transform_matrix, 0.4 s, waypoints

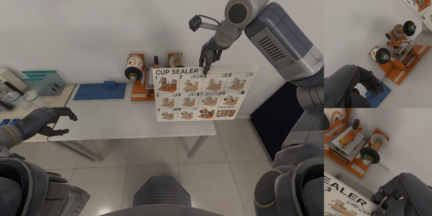R 514 -169 479, -21 0 -98, 98 0 -21, 0, tips 13 39 123, 26 51 125, 2 51 125, -10 43 56, -22 42 51. L 321 351 382, 32 -12 -94, -88 32 -34, 34, tips 14 -22 125, 23 -71 125, 6 -71 126, -10 -40 66, -22 -39 60. Base. Head 0 54. Camera 106 2 789, 58 0 -81, 0 -100 0
right matrix: 0.001 0.978 -0.207 0.514 1.000 -0.001 0.000 -0.169 0.000 -0.207 -0.978 0.479; gripper: 0.000; thumb: 0.013 0.039 0.123; index: 0.026 0.051 0.125; middle: 0.002 0.051 0.125; ring: -0.010 0.043 0.056; little: -0.022 0.042 0.051
left matrix: -0.344 -0.883 0.318 0.321 -0.939 0.323 -0.118 0.351 0.001 -0.339 -0.941 0.382; gripper: 0.034; thumb: 0.014 -0.022 0.125; index: 0.023 -0.071 0.125; middle: 0.006 -0.071 0.126; ring: -0.010 -0.040 0.066; little: -0.022 -0.039 0.060
base: 0.000 0.000 0.000
head: 0.000 0.949

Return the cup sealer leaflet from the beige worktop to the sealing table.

right matrix: 0.001 0.978 -0.208 0.514 1.000 -0.001 0.001 -0.169 0.001 -0.208 -0.978 0.480; thumb: 0.019 0.064 0.111; index: 0.021 0.039 0.120; middle: 0.005 0.038 0.118
left matrix: -0.344 -0.884 0.318 0.321 -0.939 0.323 -0.117 0.351 0.000 -0.339 -0.941 0.382; thumb: 0.015 -0.022 0.125; middle: 0.006 -0.072 0.126; little: -0.021 -0.039 0.060
base: -0.009 0.093 0.017
